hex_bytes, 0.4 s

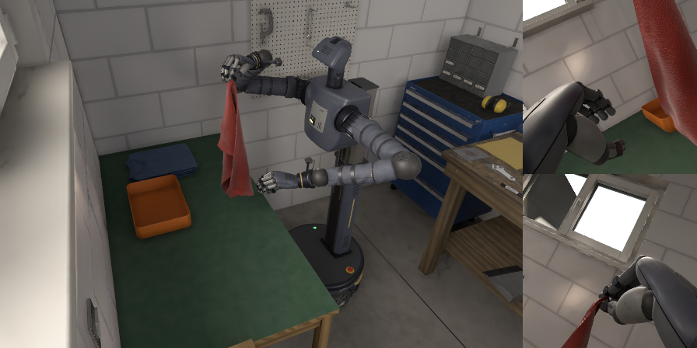R -114 513 1335, -47 55 -69, -45 -82 -35, 0, tips 14 41 124, 22 52 126, 4 44 124, -13 47 122, -27 49 109. L 20 895 1172, -69 72 11, 73 67 16, 39, tips 15 -20 124, 21 -73 125, 4 -74 125, -12 -74 122, -27 -76 109. Base. Camera 1333, 0 58 82, 100 -1 0

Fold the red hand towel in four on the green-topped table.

8107F0809800800800FFF80080080080080080080080080080080080080080080080080080080080080098D800800800800800800800800800800800800800800800800800800
